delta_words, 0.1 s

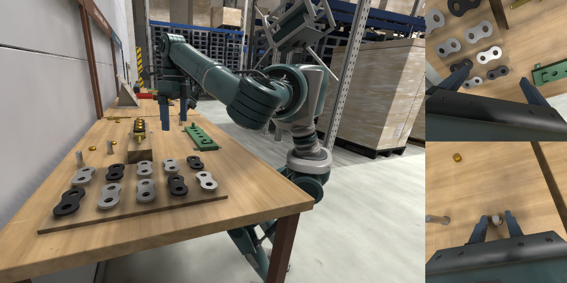R -201 269 1278, -58 79 -20, -33 -1 95, 39. L -109 145 581, 1 100 1, 28 -1 96, 110. Base. Camera 307, 1 33 94, 100 -4 0

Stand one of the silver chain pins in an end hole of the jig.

R down 4 tipaway 0 L right 0 B500500500
